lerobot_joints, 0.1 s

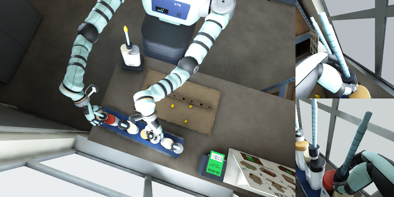R joints 80 36 -32 49 101 -80 34, 705 -141 249, -13 45 -88, 96 27 0, 36, tips 13 15 104, 18 64 106, 3 64 105. L joints 83 5 -13 47 25 -119 144, 720 103 250, 45 -13 -88, -27 -96 0, 36, tips 13 -15 104, 18 -64 105, 3 -63 105. Torso joints 228. Base. Camera 721 90 1061, -20 -7 -98, -31 95 0
{"right_j1.pos": 79.8, "right_j2.pos": 36.0, "right_j3.pos": -31.9, "right_j4.pos": 48.9, "right_j5.pos": 101.0, "right_j6.pos": -79.8, "right_j7.pos": 34.4, "right_grip.pos": 44, "right_thumb_x.pos": 12.7, "right_thumb_y.pos": 15.4, "right_thumb_z.pos": 104.2, "right_index_x.pos": 17.8, "right_index_y.pos": 63.6, "right_index_z.pos": 105.6, "right_middle_x.pos": 3.4, "right_middle_y.pos": 63.8, "right_middle_z.pos": 105.2, "left_j1.pos": 83.4, "left_j2.pos": 4.6, "left_j3.pos": -13.3, "left_j4.pos": 47.2, "left_j5.pos": 25.2, "left_j6.pos": -118.9, "left_j7.pos": 144.0, "left_grip.pos": 44, "left_thumb_x.pos": 12.6, "left_thumb_y.pos": -15.1, "left_thumb_z.pos": 104.4, "left_index_x.pos": 17.9, "left_index_y.pos": -63.7, "left_index_z.pos": 105.3, "left_middle_x.pos": 3.3, "left_middle_y.pos": -63.0, "left_middle_z.pos": 104.7, "t1.pos": 228.5, "forward.pos": 0.0, "left.pos": 0.0, "turn_left.pos": 0.0}

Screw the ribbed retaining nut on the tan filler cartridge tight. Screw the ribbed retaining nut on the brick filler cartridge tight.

{"right_j1.pos": 79.8, "right_j2.pos": 36.0, "right_j3.pos": -32.0, "right_j4.pos": 49.0, "right_j5.pos": 100.9, "right_j6.pos": -79.8, "right_j7.pos": 34.5, "right_grip.pos": 28, "right_thumb_x.pos": 12.7, "right_thumb_y.pos": 22.9, "right_thumb_z.pos": 104.2, "right_index_x.pos": 17.8, "right_index_y.pos": 54.6, "right_index_z.pos": 105.6, "right_middle_x.pos": 3.4, "right_middle_y.pos": 55.3, "right_middle_z.pos": 105.2, "left_j1.pos": 83.3, "left_j2.pos": 4.7, "left_j3.pos": -13.3, "left_j4.pos": 47.2, "left_j5.pos": 25.2, "left_j6.pos": -118.9, "left_j7.pos": 143.9, "left_grip.pos": 28, "left_thumb_x.pos": 12.6, "left_thumb_y.pos": -23.6, "left_thumb_z.pos": 104.4, "left_index_x.pos": 17.9, "left_index_y.pos": -55.7, "left_index_z.pos": 105.3, "left_middle_x.pos": 3.3, "left_middle_y.pos": -55.5, "left_middle_z.pos": 104.7, "t1.pos": 228.5, "forward.pos": 0.0, "left.pos": -0.1, "turn_left.pos": 0.0}
